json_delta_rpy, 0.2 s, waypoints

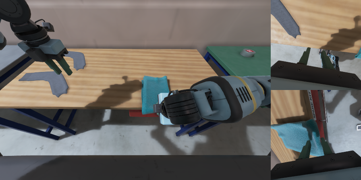R 406 -115 854, 44 1 -90, -90 -1 -44, 35. L 501 299 1004, 2 0 -100, -11 -99 -1, 38. Base. Head 0 52. Camera 207 0 1250, 62 0 -78, 0 -100 0

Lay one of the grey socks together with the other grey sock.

{"right": {"position": {"x": -2.8, "y": 0.0, "z": 18.1}, "rotation": {"roll": 0.0, "pitch": 1.0, "yaw": 0.0}}, "left": {"position": {"x": -0.1, "y": 0.0, "z": 0.0}}}
